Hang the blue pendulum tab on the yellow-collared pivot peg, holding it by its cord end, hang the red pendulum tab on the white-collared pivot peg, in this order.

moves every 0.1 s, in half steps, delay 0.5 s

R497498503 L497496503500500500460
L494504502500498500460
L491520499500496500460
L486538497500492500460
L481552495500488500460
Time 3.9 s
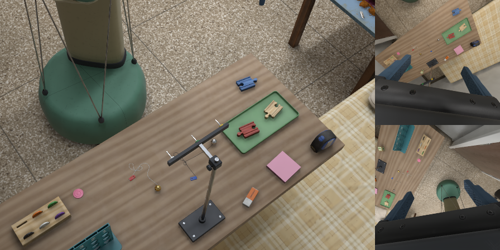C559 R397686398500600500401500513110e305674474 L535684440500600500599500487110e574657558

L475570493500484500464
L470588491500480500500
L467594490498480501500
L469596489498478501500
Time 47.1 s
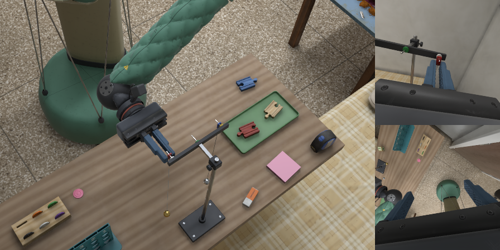C559 R397686398500600500401500513110e305674474 L503736369561500421421500439009e549670487

hold
L499496503500500500540
L499496503500500500540
L497494503500500500540
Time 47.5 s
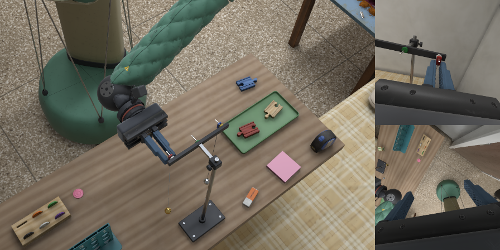C559 R397686398500600500401500513110e305674474 L503736368561500421421500439009e549671487

L497494503500500500540
L497496503500500500540
L499496503499500498540
L499496503497500499538
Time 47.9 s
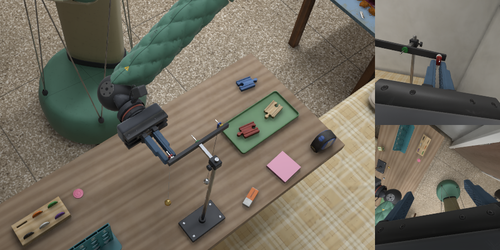C559 R397686398500600500401500513110e305674474 L503736368561500421421500439019e549671487

hold
L497496503500500500500
hold
L498496505
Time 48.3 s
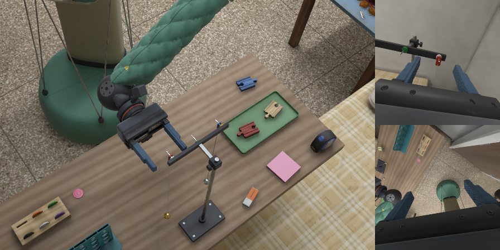C559 R397686398500600500401500513110e305674474 L503736368561501421421500439083e549670487

L495496509
L490496513
L486496519
L478496529
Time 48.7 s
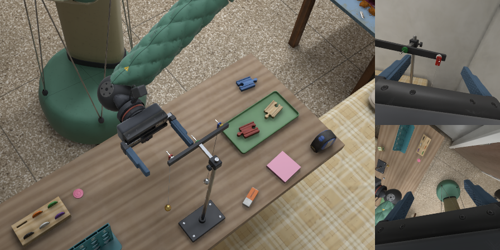C559 R397686398500600500401500513110e305674474 L503736368561500420420500439110e549671487

L468494542
L462494549
L461496551e487502486
L462498553
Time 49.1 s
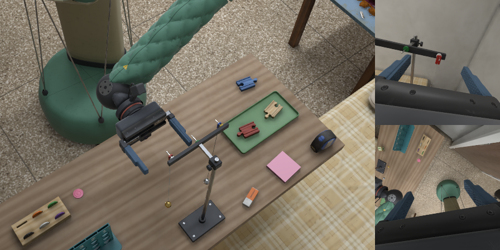C559 R397686398500600500401500513110e305674474 L502736370561500420420500439110e549670487

L462500553
L465496545
L473496533
L483496522
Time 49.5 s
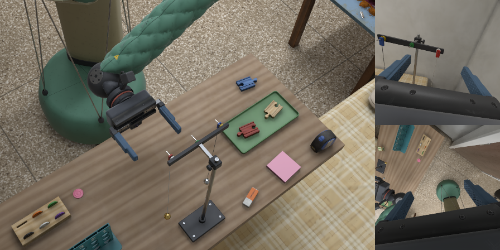C559 R397686398500600500401500513110e305674474 L495736379560500420420500440110e548668488

hold
hold
hold
hold
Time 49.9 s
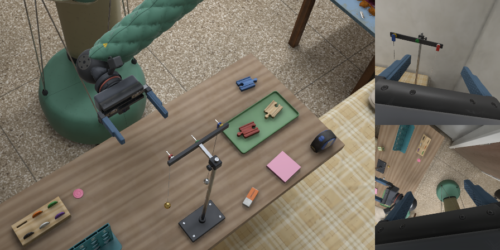C559 R397686398500600500401500513110e306674474 L487736389561500420420500439110e546667487

hold
hold
hold
hold
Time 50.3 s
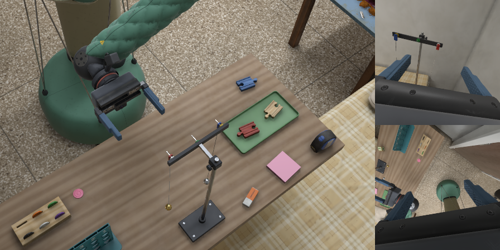C559 R397686398500600500401500513110e306674474 L486736390561500420420500439110e545666487

hold
hold
hold
hold
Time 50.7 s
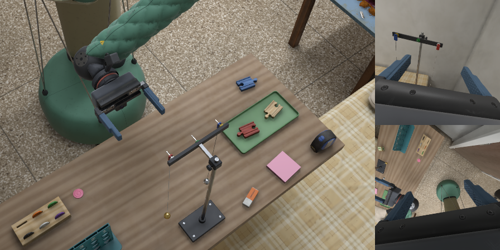C559 R397686398500600500401500513110e305674474 L486736390561500420420500439110e545666487

hold
hold
hold
hold
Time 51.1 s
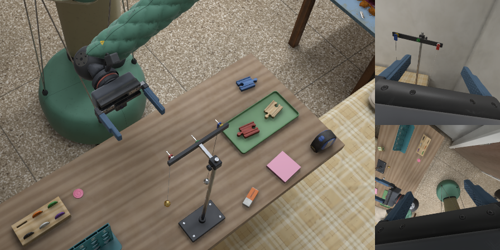C559 R397686398500600500401500513110e306674474 L486736390561500420420500439110e545666487

hold
hold
hold
hold
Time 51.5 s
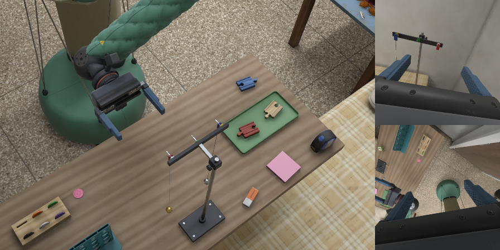C559 R397686398500600500401500513110e306674474 L486736390561500420420500439110e545666487

hold
hold
hold
hold
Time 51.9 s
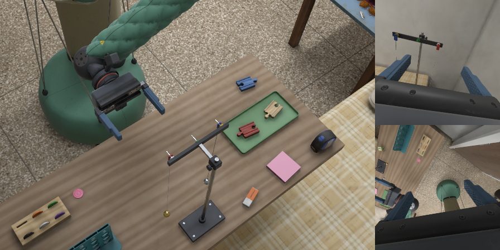C559 R397686398500600500401500513110e306674474 L486736390561500420420500439110e545666487

hold
hold
hold
hold
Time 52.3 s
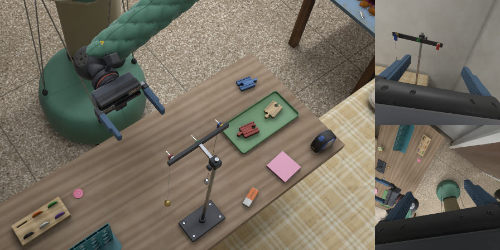C559 R397686398500600500401500513110e306674474 L486736390561500420420500439110e545666487

done
